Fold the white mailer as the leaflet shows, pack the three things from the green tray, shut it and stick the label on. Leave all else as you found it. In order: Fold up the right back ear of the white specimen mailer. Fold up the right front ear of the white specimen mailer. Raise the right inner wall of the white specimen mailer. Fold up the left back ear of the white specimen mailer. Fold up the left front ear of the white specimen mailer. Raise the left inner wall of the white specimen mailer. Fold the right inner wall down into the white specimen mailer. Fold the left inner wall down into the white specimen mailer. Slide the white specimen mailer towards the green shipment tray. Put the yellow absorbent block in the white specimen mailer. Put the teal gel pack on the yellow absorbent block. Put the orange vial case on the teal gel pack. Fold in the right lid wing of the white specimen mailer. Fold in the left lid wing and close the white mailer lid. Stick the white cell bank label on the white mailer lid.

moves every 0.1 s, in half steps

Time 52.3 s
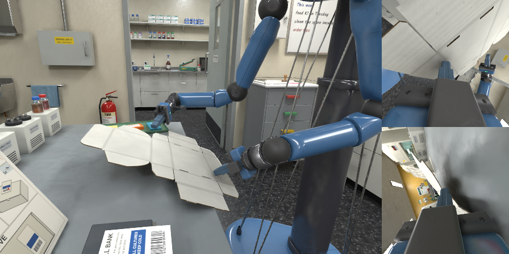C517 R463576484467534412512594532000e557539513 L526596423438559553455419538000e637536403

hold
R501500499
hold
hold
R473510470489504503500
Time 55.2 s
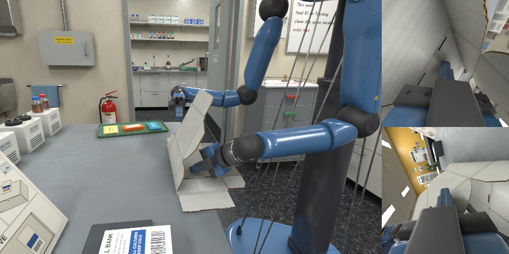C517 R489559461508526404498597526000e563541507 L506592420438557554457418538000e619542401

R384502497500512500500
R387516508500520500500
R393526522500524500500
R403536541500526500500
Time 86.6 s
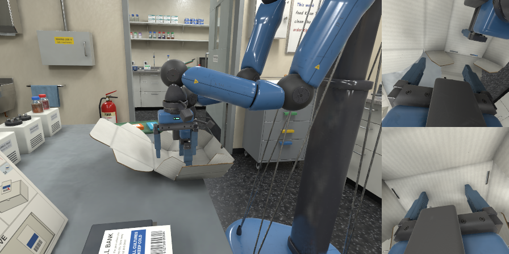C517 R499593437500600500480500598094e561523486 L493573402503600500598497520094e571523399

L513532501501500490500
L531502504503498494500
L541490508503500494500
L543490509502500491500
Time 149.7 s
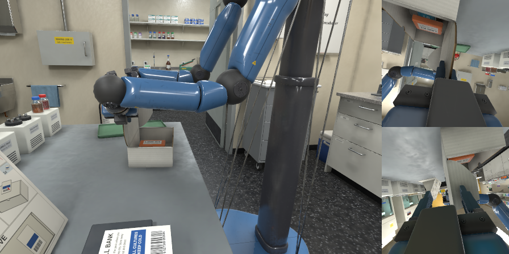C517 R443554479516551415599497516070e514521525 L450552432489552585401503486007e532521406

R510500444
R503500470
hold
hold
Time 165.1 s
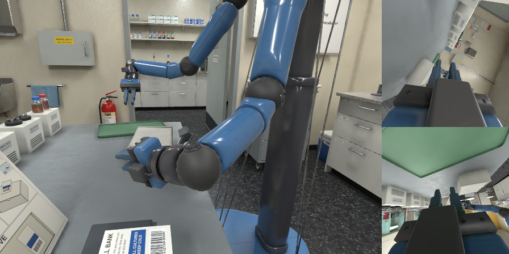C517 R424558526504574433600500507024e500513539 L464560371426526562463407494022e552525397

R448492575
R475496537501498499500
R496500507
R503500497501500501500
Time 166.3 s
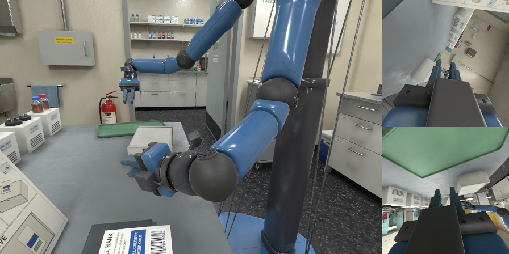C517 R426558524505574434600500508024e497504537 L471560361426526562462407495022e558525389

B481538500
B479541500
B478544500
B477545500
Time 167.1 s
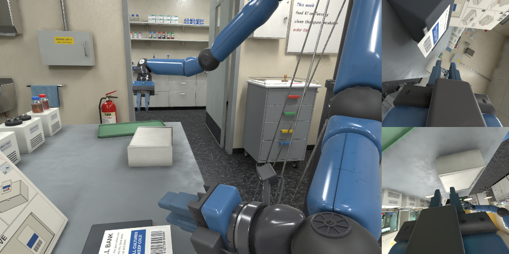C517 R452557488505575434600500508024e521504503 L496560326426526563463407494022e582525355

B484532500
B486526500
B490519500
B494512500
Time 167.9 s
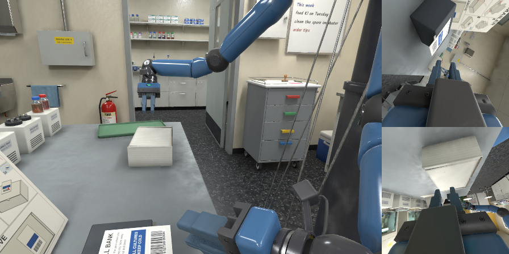C517 R458558479505575434600500508024e530504491 L503560317426526562462407495022e591525343

hold
R503496497
hold
hold
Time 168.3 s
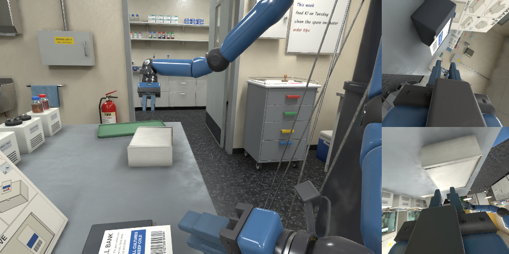C517 R459558478505575434600500508024e530504491 L503560316426526563463407494022e591525343

hold
hold
L495526506498500514500
L492550512496500529500
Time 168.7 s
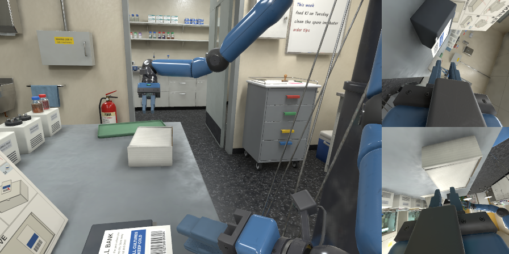C517 R459558479505575434600500508024e530504491 L502564317425521562470405495022e591525342

L492558512496500531500
L491556510496500529500
L484538515495500520500
L476516524
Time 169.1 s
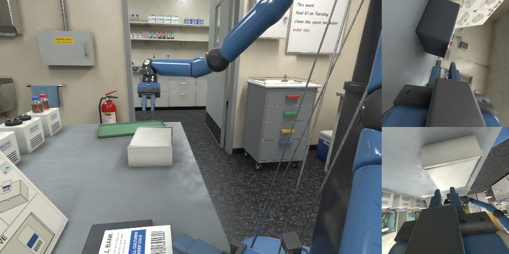C517 R459558479505575434600500508024e530504491 L499574320422508562488401498022e584521335

L473506527
L471504525
L480502517
hold
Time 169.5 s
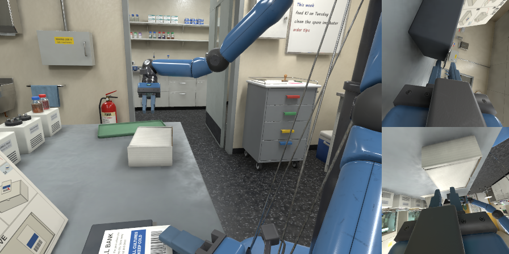C517 R459558479505575434600500508024e530504491 L494575325422509562487401499022e582521336

L500500500
hold
L500498500500500500478
hold
hold
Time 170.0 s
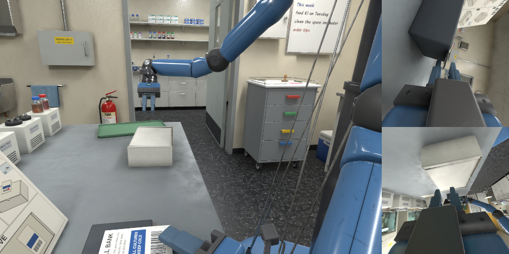C517 R459558479505575434600500508024e530504491 L494575325422509562487401499022e582521336

hold
hold
L500500500
hold
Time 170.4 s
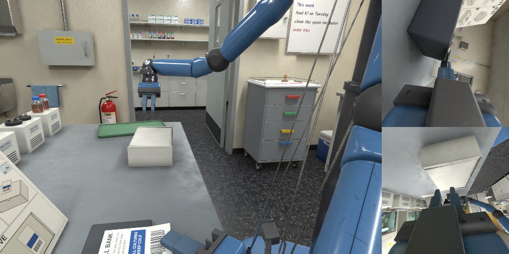C517 R459558479505575434600500508024e530504491 L494574325422509562488401499000e582521336

hold
L499476499
L499448504
L497442524
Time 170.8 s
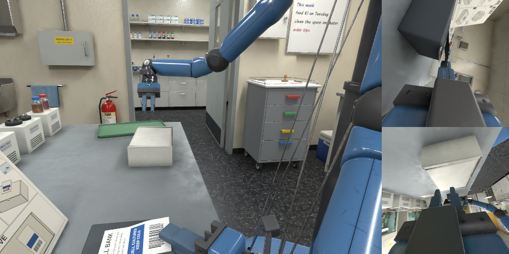C517 R458558479505575434600500508024e530504491 L494569325422509562487401499000e585523340

L497452554
L491472587
L487490612501502499500
L485498624
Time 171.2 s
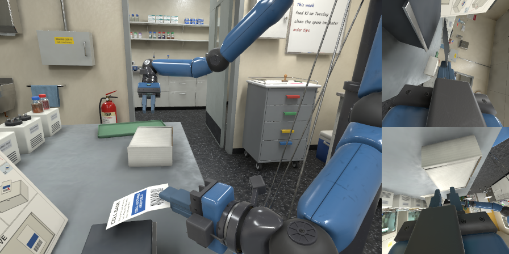C517 R459558479505575434600500508024e530504491 L492562343423510563486401499000e594527354

L485500624500502500500
L486502625
L487500624501502499500
L487500624
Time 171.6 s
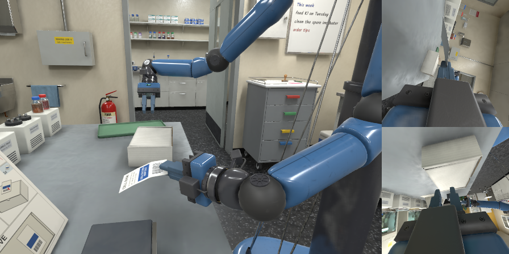C517 R459558479505575434600500508024e530504491 L488562370424511564485401499000e602528362

L486500625501502499500
L485502624
L485502624500504500500
L486502625
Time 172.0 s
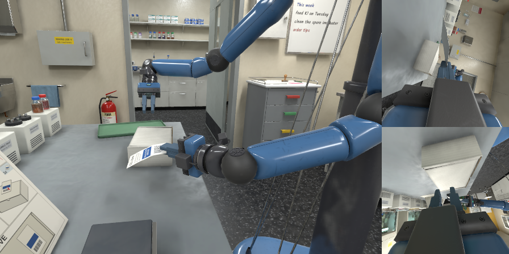C517 R459558479505575434600500508024e530504491 L485562398425511565485401499000e604528363

L485502624501502499500
L485502624500502497500
L486500625
L486500625500502500500
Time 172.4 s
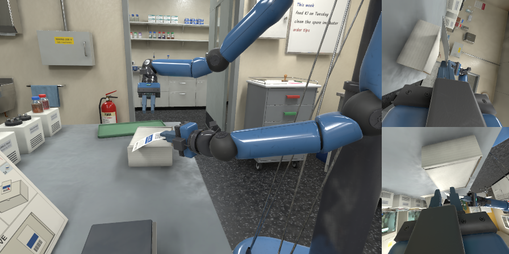C517 R459558479505575434600500508024e530504491 L481562425425511566484401498000e597528366

L485502627500504497500
L483502625
L485504621
L489516598500502497500
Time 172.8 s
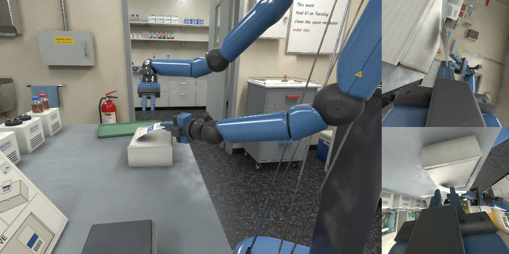C517 R459558479505575434600500508024e530504491 L478563453426512567483402498000e584525376

L493524570
L497518536500502497500
hold
hold
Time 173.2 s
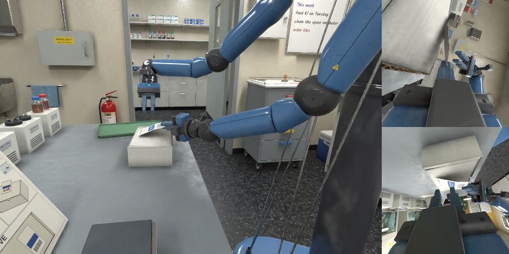C517 R459558479505575434600500508024e530504491 L477566462427513568481402498000e578522382

hold
R498506466500500500489 L501508499
R495514431499500501500 L501518499500500497500
R496522410500500503500 L500522500
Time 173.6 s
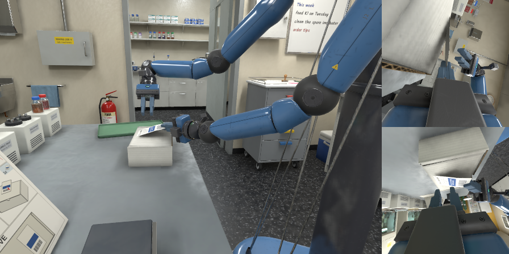C517 R458559471505574433600501508020e531506487 L477568462428514568480402498000e577522382

R496528407 L501520499500500497500
R497542438 L501510499
R497552476
R498540496
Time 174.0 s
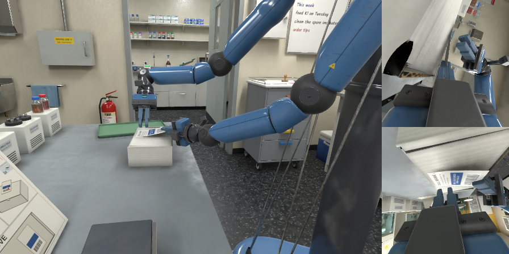C517 R457568457505575434600501508013e531507481 L477571462428514568479402498000e576521383

R499524501
R500518503
R500514500
hold
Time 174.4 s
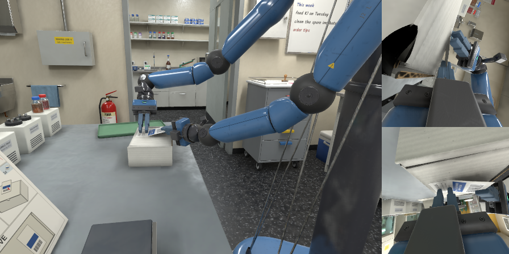C517 R457573458505575433600501508013e529506481 L477571462428515568479402499000e575521384

R500506500
hold
R500504500
L500500500500498500514
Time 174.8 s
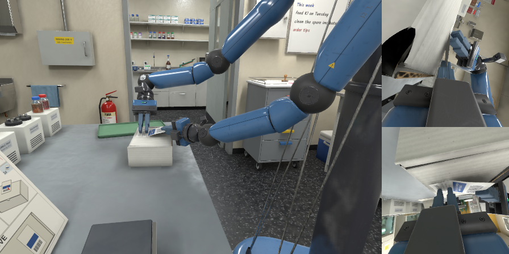C517 R457573458505575433600501508013e529506481 L477571462428515568479402499000e575521384

hold
L501498499500500500500
L503496497
L505494494
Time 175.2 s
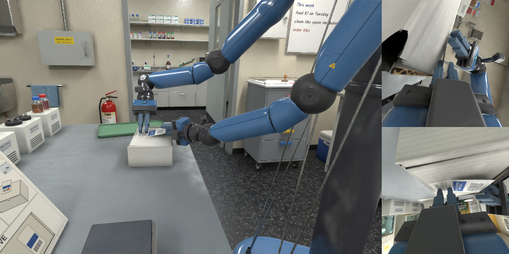C517 R457573458504575433600502508012e529506481 L477570462428515567479402498014e576521383

R500506500 L518492484
L530490470
L539490460
L543488453
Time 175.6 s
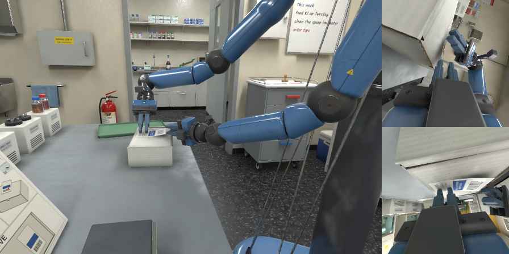C517 R457573458504574433600502508013e529505481 L483568456428515567479402498014e586525376

R506494500 L538484437
R511484499 L530478422
R531484501 L524474417
R555492504 L522474420
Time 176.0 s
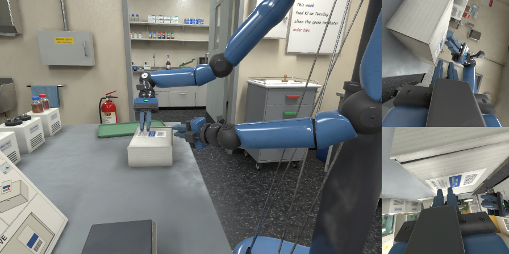C517 R460571458504575434600502508013e535510481 L490564440428515567479402499014e600528366

R547508505 L515482451
R521522503 L506492484
R504522501
hold
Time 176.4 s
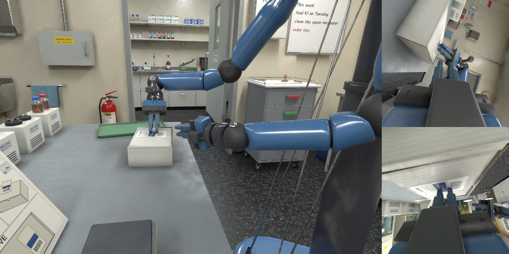C517 R467573458504575433600502508012e541514480 L493562433428515567479402498014e605528363

R501496501500500500500
R510482501
R531480501 L499500501
R554492503
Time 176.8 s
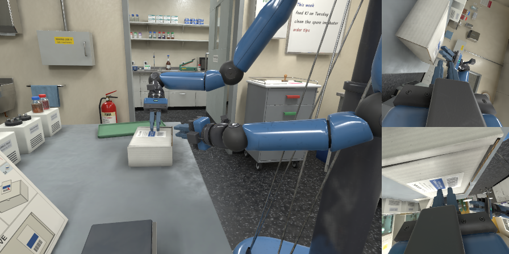C517 R470571459504575434600502508013e545517480 L492562433428515567479402498014e604528363

R545510504
R523522502
R506520500
hold
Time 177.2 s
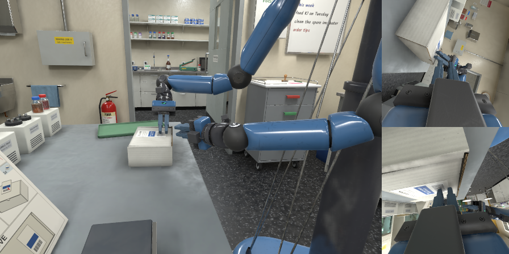C517 R476573459504574433600502508012e551520479 L493562434428515567479402498014e604528364

R497496500
R497486500
R500484500
hold
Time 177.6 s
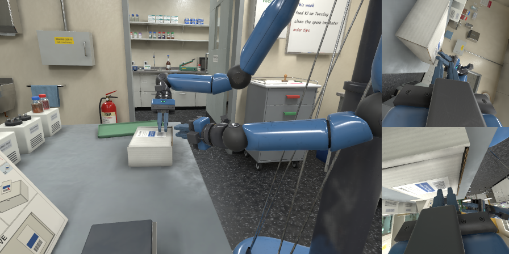C517 R476571459504575434600502508013e551520479 L492562434428515567479402498014e604528364

hold
hold
hold
hold
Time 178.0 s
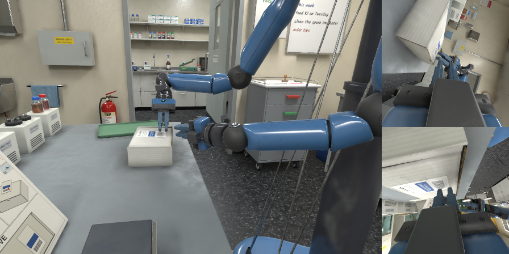C517 R476571459504575433600502508013e551520479 L492562433428515567479402498014e604528364

R495474517500504500540 L502484474500500500540
R493450537500508500540 L505470450500500500540
R490450567500514500540 L506466443500500500540
R486460593500518497540 L506468449500500500540
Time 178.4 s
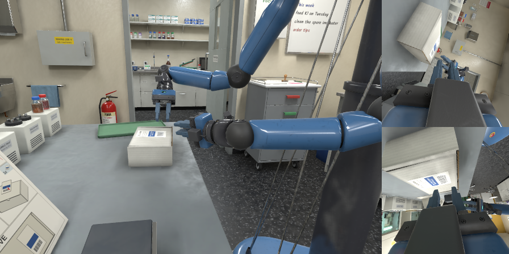C517 R474562470499575433600502500038e551519482 L493556423428515567479402498025e609528362

R485468594500518497539 L503480470500500500540
R488476578500516497500 L500494492500500500537
R492486544
R496496513500502500500
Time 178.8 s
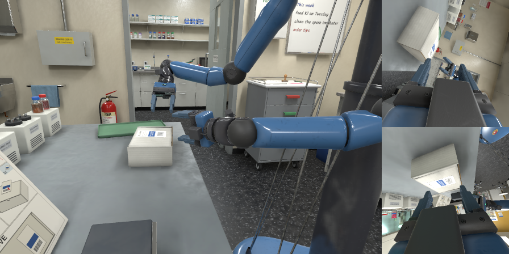C517 R472558484494574433600500491070e548517489 L493554421428515567478402499070e611528362

R501500499
hold
hold
hold
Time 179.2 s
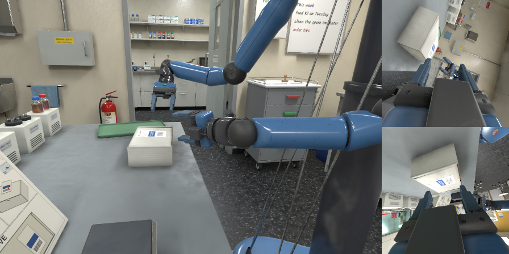C517 R472558484494574434600500491070e548517489 L493554421428515567479402498070e611528362

hold
hold
L500500500
hold
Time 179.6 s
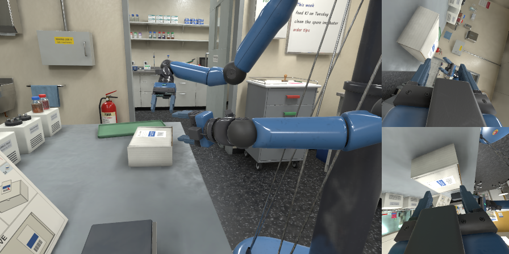C517 R472558484494574434600500491070e548517489 L493555421428515567479402498070e611528362

hold
hold
hold
hold
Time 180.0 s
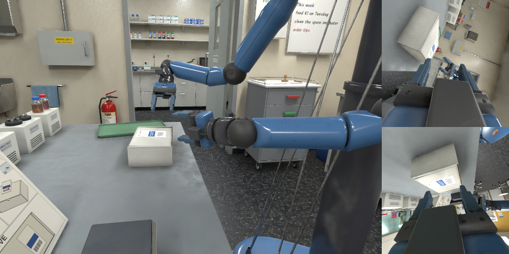C517 R472558484494574434600500491070e548517489 L493555421428515567479402498070e611528362

hold
hold
hold
hold
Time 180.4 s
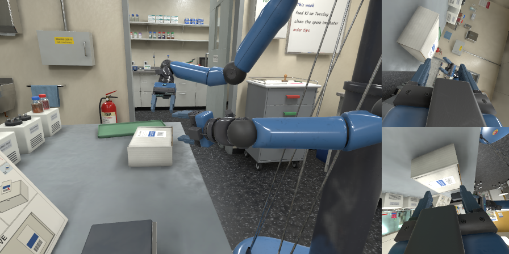C517 R472558484494574434600500491070e548517489 L493555421428515567479402498070e611528362

done
